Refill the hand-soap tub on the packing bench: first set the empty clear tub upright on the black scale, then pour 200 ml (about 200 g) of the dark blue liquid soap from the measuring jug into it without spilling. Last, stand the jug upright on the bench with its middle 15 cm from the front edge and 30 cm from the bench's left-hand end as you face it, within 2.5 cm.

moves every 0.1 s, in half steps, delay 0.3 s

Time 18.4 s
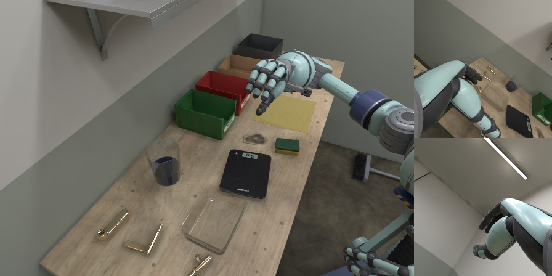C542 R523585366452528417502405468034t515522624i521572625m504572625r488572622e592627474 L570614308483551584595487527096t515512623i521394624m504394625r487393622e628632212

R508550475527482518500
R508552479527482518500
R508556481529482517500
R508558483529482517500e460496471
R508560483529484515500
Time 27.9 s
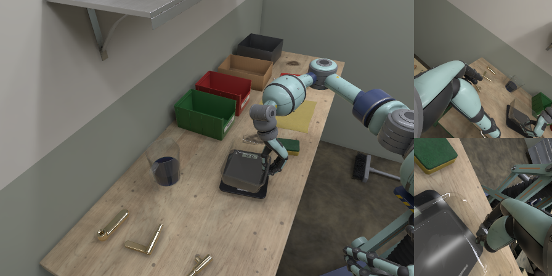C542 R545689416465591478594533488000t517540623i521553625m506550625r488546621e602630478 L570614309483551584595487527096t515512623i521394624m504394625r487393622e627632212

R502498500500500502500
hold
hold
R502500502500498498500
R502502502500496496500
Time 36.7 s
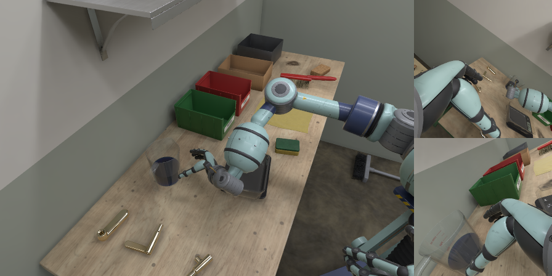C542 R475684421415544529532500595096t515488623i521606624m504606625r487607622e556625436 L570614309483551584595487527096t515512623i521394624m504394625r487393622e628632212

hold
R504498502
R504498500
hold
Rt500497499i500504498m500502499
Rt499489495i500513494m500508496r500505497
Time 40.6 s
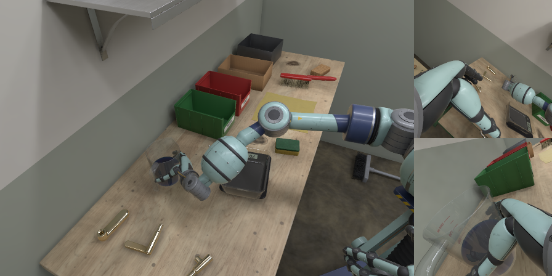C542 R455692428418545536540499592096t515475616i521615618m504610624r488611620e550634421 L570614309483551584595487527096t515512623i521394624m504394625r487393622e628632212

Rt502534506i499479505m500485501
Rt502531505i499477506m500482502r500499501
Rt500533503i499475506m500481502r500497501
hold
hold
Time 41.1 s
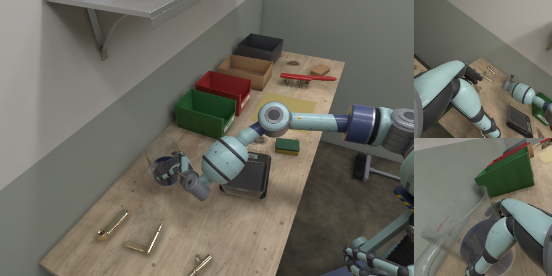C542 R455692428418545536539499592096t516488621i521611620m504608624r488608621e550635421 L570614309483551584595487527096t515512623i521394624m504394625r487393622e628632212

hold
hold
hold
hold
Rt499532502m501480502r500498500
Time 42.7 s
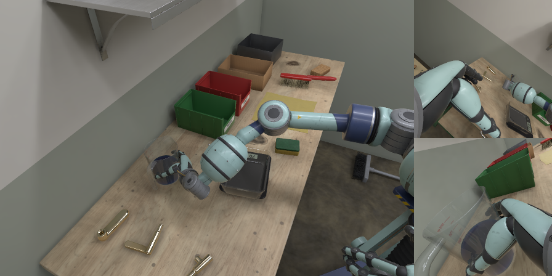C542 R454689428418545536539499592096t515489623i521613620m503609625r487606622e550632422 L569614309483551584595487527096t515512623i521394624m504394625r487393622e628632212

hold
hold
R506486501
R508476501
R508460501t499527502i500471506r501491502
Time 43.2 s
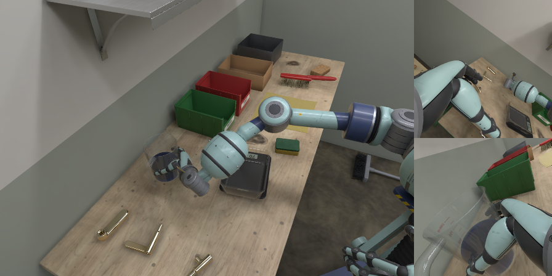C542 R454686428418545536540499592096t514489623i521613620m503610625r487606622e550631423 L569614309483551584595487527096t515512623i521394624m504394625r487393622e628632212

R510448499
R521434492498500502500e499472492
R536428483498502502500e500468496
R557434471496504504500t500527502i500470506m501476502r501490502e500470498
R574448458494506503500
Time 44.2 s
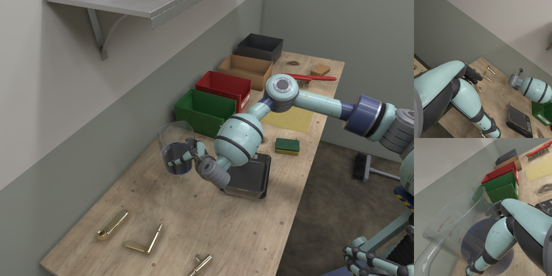C542 R474666416418543538545507589096t515489623i521613620m503609625r487605622e555617432 L570614309483551584595487527096t515512623i521394624m504394625r487393622e628632212

R593490442494508505500e487452443
R593488444494510505500e488446433
R591490446492510505500t499528502i499470506m501477502r501489503e492448433
R587496447485510507500e493464441
R579502451479508510500e496468449
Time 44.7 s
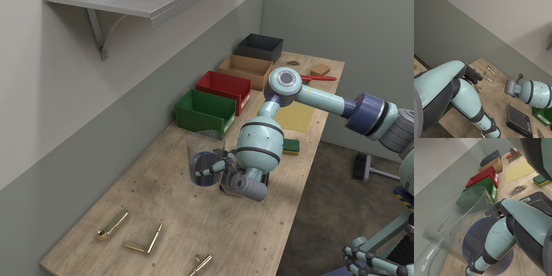C542 R497664401418542540550516585096t515489623i521613620m503609625r487605622e554607426 L570614309483551584595487527096t515512623i521394624m504394625r487393622e628632212

R551510464473506512500e499476464
R526514476471504514500e497496486
R509516485471502514500e496512502
R503516492473500514500e497516510
R502512496477500512500
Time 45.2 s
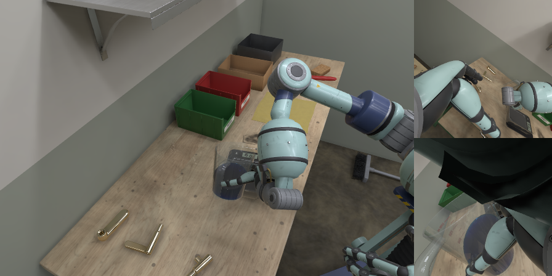C542 R512665389416541536551538577096t515489623i520613620m503609625r487605622e555598419 L570614308483551584595487527096t515512623i521394624m504394625r487393622e628632212

R503508494481500508500
R503506494483500507500
R504504496487500507500e494524505
R504502498492500505500
R504500500496500504500
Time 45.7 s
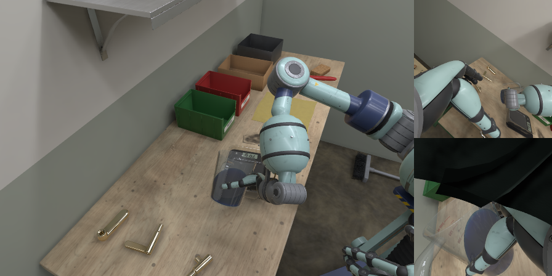C542 R512669387412539528547557567096t515489623i520613620m503609625r487605622e556600424 L570614309483551584595487527096t515512623i521394624m504394625r487393622e628632212

R504496498498500502500t498528501i500470506r502490502
hold
hold
R504496500
R504496502498500502500
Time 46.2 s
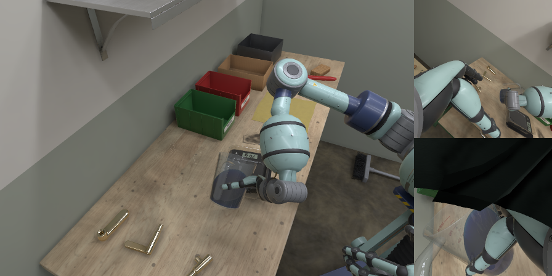C542 R511670387411537526545561565096t515490623i520613620m503610625r487606622e556602426 L569614309483551584595487527096t515512623i521394624m504394625r487393622e628632212

R504498502494500503500
R506498501489500507500
R506498501483500509500
R506498501479500510500
R506498503477500512500
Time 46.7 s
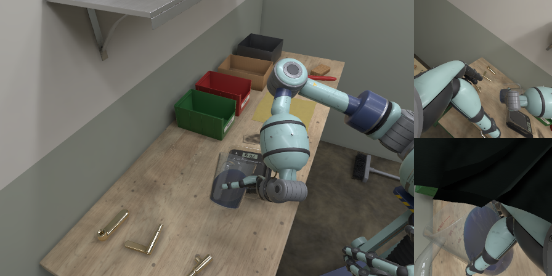C542 R511671387410536525543565562096t515490623i520613620m503610625r487606622e557603428 L569614309483551584595487527096t515512623i521394624m504394625r487393622e628632212

R504498502477500512500
R506496503481500510500
R506494503483500509500t497528501i500469506r501491502
R506494501487498507500
R504494502494500505500
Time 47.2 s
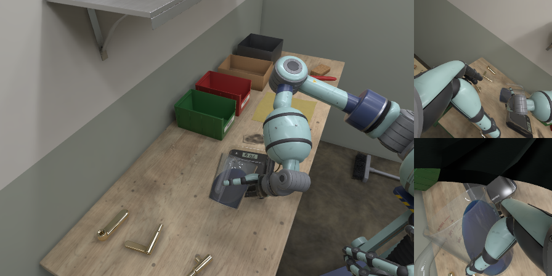C542 R511671387407531518536580548096t516490623i520613620m504610625r487606622e560605436 L570614309483551584595487527096t515512623i521394624m504394625r487393622e628632212

R506496503496500504500
R506496503496500504500
R506494503494500503500
R506494503494500501500
R506494503496500502500i501468507
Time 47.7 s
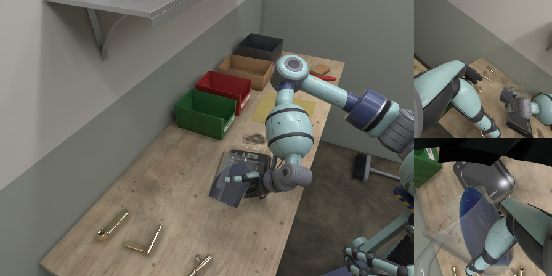C542 R512671387405528515532585541096t516490623i520613620m504610625r487606622e561607440 L569614309483551584595487527096t515512623i521394624m504394625r487393622e628632212

R506496503496500504500
R504496500494500503500
R504496500494500503500
hold
R506496503498500502500
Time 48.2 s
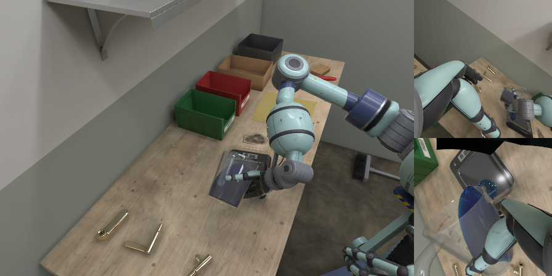C542 R512670387405527514530588537096t516490623i521613620m504610625r488606622e563608443 L570614309483551584595487527096t515512623i521394624m504394625r487393622e628632212

hold
hold
hold
hold
R504494502498500502500
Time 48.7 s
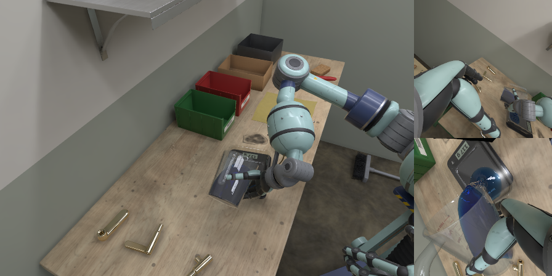C542 R512670388404526513529589535096t516490623i521613620m504610625r488606622e563608444 L570614309483551584595487527096t515512623i521394624m504394625r487393622e628632212

R504494502496500504500
hold
hold
hold
hold
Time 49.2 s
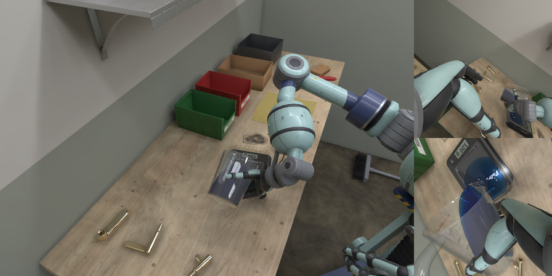C542 R512670388404525512527590533096t516490623i521613620m504610625r488606622e564609445 L570614309483551584595487527096t515512623i521394624m504394625r487393622e628632212

R506496503498500500500
R506496503496500502500
R506496503
R506496501498500502500
R504496500
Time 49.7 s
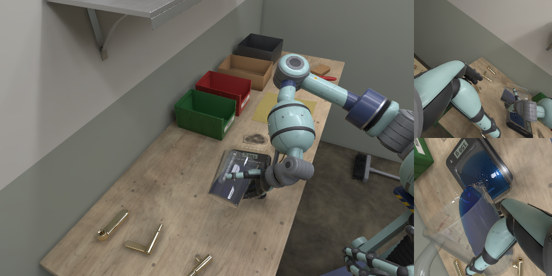C542 R512670388404524512527591531096t516490623i521613620m504610625r488606622e564609446 L570614309483551584595487527096t515512623i521394624m504394625r487393622e628632212

hold
hold
hold
hold
hold
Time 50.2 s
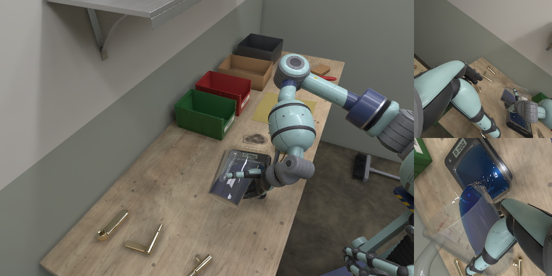C542 R512670388404524512527591530096t516490623i521613620m504610625r488606622e565609446 L570614309483551584595487527096t515512623i521394624m504394625r487393622e628632212

R504496500502500498500
R504498498504500498500
R502498498504500498500
R502498500504500498500
R504496500504500498500
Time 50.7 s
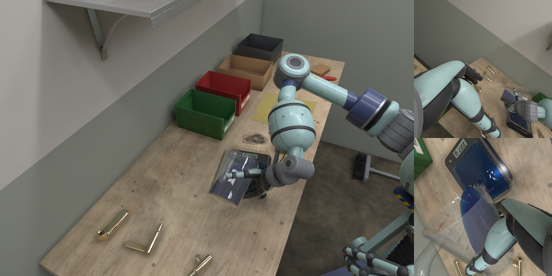C542 R512670388404525512527591532096t516490623i521613620m504610625r488606622e564609446 L570614309483551584595487527096t515512623i521394624m504394625r487393622e628632212

hold
hold
hold
hold
hold
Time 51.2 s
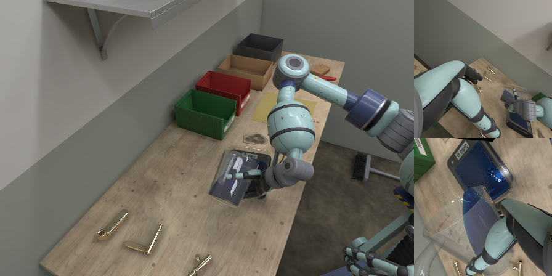C542 R512670388404526513528590534096t516490623i521613620m504610625r488606622e564609445 L570614309483551584595487527096t515512623i521394624m504394625r487393622e628632212

hold
hold
hold
R504496500498500502500t498528502i499467507
Re491498485
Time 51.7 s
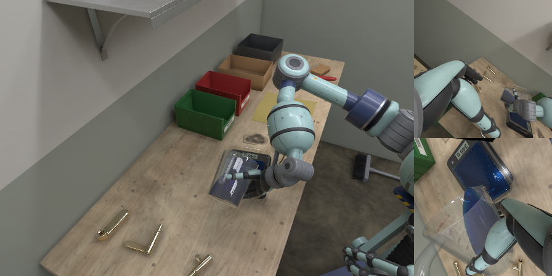C542 R512670388404526513528590534096t516490623i521613620m504610625r488606622e564609444 L570614309483551584595487527096t515512623i521394624m504394625r487393622e628632212

hold
hold
hold
hold
hold
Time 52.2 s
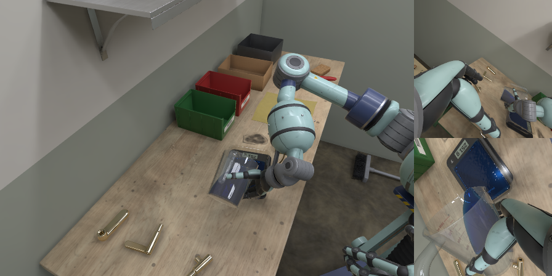C542 R512670388404525513528590533096t516489623i521613620m504610625r488606622e564608445 L570614309483551584595487527096t515512623i521394624m504394625r487393622e628632212

hold
hold
hold
hold
hold
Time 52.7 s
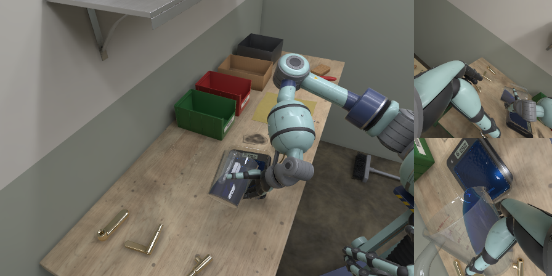C542 R512670388404525513528590533096t516489623i521613620m504610625r488606622e564608445 L570614309483551584595487527096t515512623i521394624m504394625r487393622e628632212

hold
hold
hold
hold
hold
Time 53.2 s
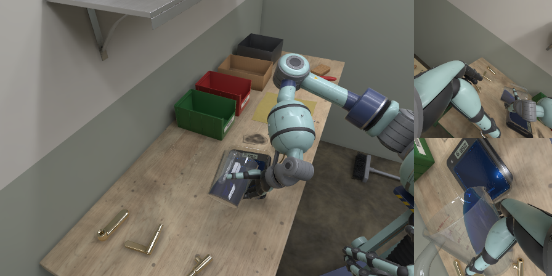C542 R512670388404525513528590533096t516489623i521613620m504610625r488606622e564608445 L570614309483551584595487527096t515512623i521394624m504394625r487393622e628632212

hold
hold
hold
hold
hold
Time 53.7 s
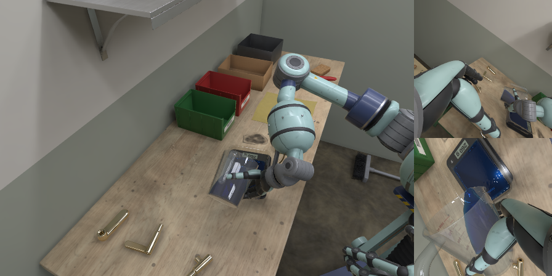C542 R512670388404525513528590533096t516489623i521613620m504610625r488606622e564608445 L570614309483551584595487527096t515512623i521394624m504394625r487393622e628632212

hold
R504498500502500498500
R504498498508500495500
R502498496517500493500
R500500496521500490500
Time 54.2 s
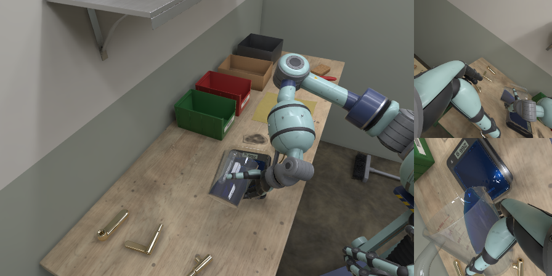C542 R512670388404526513528590534096t516489623i521613620m504610625r488606622e564608444 L570614309483551584595487527096t515512623i521394624m504394625r487393622e628632212

R501500494525500486500
R502498496527500486500
R502496498527500488500
R504494500525500488500
R504494500523502488500
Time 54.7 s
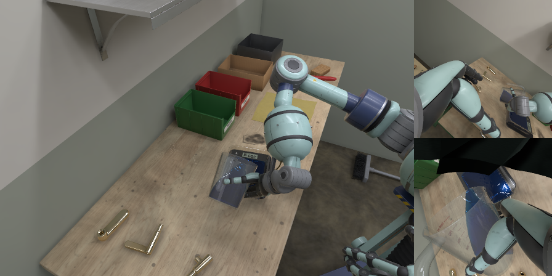C542 R511671387407532518537578551096t516489623i521613620m504610625r488606622e559605435 L569614309483551584595487527096t515512623i521394624m504394625r487393622e628632212

R504494500519502492500
R504494500513500493500
R504494500506500497500
Re494500481
hold
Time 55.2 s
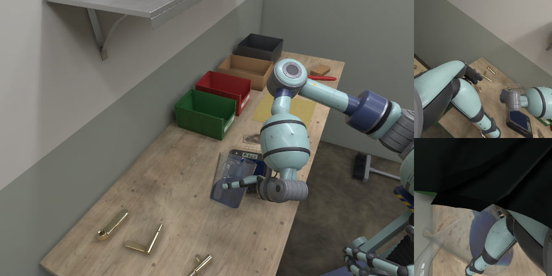C542 R511670387411537526545562564096t516489623i521613620m504609625r487606622e556603427 L570614309483551584595487527096t515512623i521394624m504394625r487393622e628632212

hold
hold
hold
hold
hold
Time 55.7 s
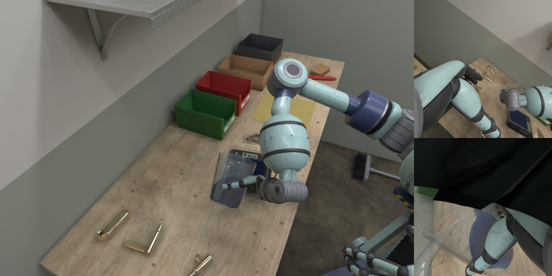C542 R511670387411537526545562565096t516489623i521613620m504609625r487606622e556603426 L570614309483551584595487527096t515512623i521394624m504394625r487393622e628632212

hold
hold
hold
hold
hold
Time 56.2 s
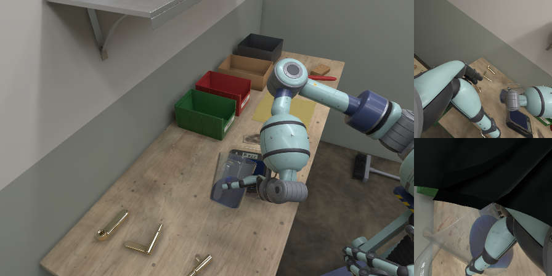C542 R511670387411537526545562565096t516489623i521613620m504609625r487606622e556603426 L570614309483551584595487527096t515512623i521394624m504394625r487393622e628632212

hold
hold
R506496503504500498500
R506492503506500497500
R506488503510500495500
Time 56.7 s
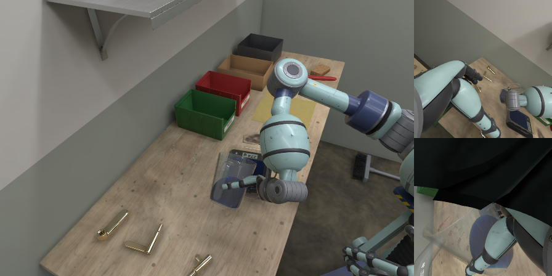C542 R511670387411537526545562565096t516489623i521613620m504609625r487606622e556603426 L570614309483551584595487527096t515512623i521394624m504394625r487393622e628632212

R506484504517500493500
R507482507523500488500
R509478509527500486500
R510478505531498485500
R508480497531494487500
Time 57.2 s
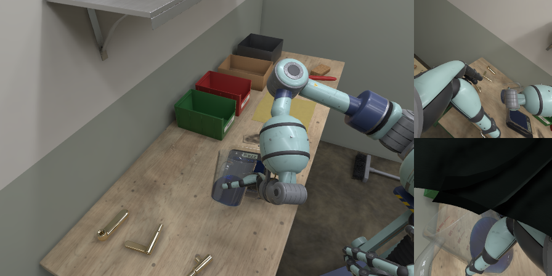C542 R512668388414540531549549572096t516489623i521613620m504609625r487606622e555601423 L570614309483551584595487527096t515512623i521394624m504394625r487393622e628632212

R506486480529488488500
R505492464527482490500e489488421
R504502450523476492500e494480409
R501506438518472496500
R502510434514470497500
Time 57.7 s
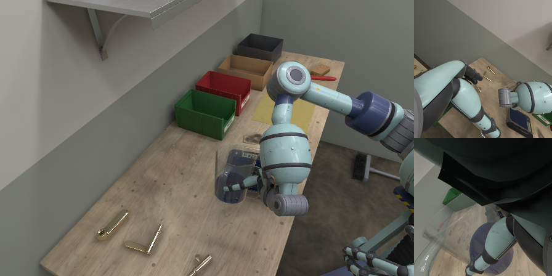C542 R513664385416541535546521586096t515489623i521613620m504609625r487606622e554597411 L570614309483551584595487527096t515512623i521394624m504394625r487393622e628632212

R501512436512472497500
R499514442510472499500
R499522446508474499500
R502532454508478499500
R503544460508482499500
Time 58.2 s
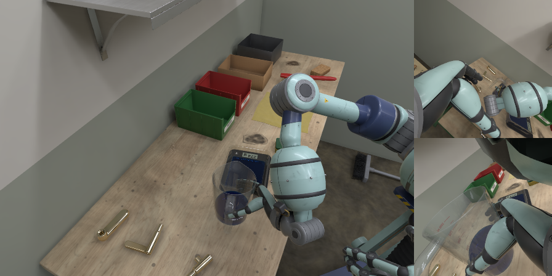C542 R512668367410540518522507597096t515489623i521613620m504609625r487605622e553597393 L570614309483551584595487527096t515512623i521394624m504394625r487393622e628632212

R502548472504486498500e487554467
R502548482502492500500
R503546492500496500500
R504542496500496500500
R506534499
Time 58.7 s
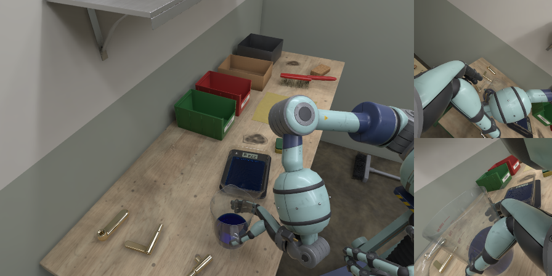C542 R511680356409540506507500600096t515489623i521613620m504609625r487605622e551606384 L570614309483551584595487527096t515512623i521394624m504394625r487393622e628632212

R506528501
R504522502
R504518502
R504512500
R504506500
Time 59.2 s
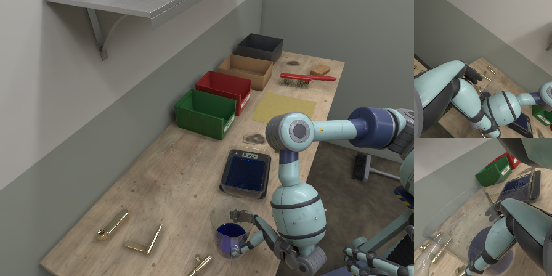C542 R511690356409540505505500600096t515489623i521613620m504609625r487605622e550613381 L570614309483551584595487527096t515512623i521394624m504394625r487393622e628632212

hold
hold
hold
R504498502t498522503i500476506m501482502r501494501
Rt499507502i500492503m500494501r500498501
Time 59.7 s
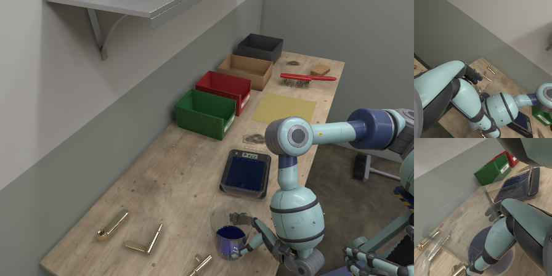C542 R511692356409540505505500600096t515489623i521613620m504609625r487605622e549615380 L570614309483551584595487527096t515512623i521394624m504394625r487393622e628632212

Rt500500501i500501500m500501500r500501500
Rt500501500
Rt501502501i500500499m500501499r500501499
Rt501502501i500500499m500501499r500501499
Rt502500500i500503497m500503497r500503498
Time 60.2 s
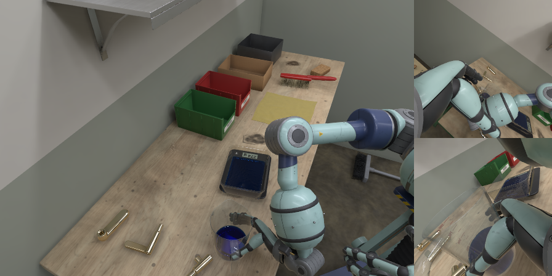C542 R511692356409540505505500600096t514485622i521615619m504611625r487607622e549615380 L570614309483551584595487527096t515512623i521394624m504394625r487393622e628632212

R504498500t502497499i500507495m500505496r500506497
Rt502490494i500510492m500508493r500510494
Rt503487492i500510492m500508493r500508494
Rt500492494i500505495m500504496r500507495
Rt499498498i500501500m501500500
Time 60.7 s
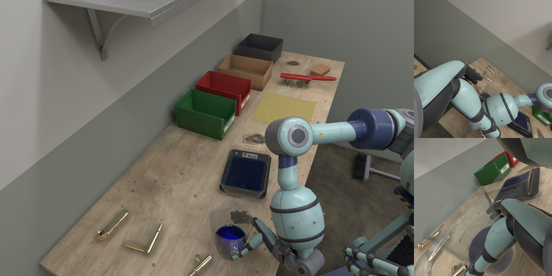C542 R511692356409540505505500600096t516480620i521622614m504617620r487614618e549615380 L570614309483551584595487527096t515512623i521394624m504394625r487393622e628632212

Rt498501500i500499502m500499501r500502499
Rt499501501i500498503m500499501
Ri500497502
Ri500497502
Rt500501500i500497502
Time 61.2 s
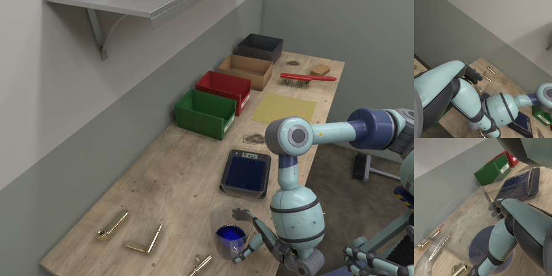C542 R511692356409540505505500600096t515473615i521626611m504620617r487620613e549615380 L570614309483551584595487527096t515512623i521394624m504394625r487393622e628632212

Ri500497502
Ri500497502
Ri500497502
hold
R506498503500500498500
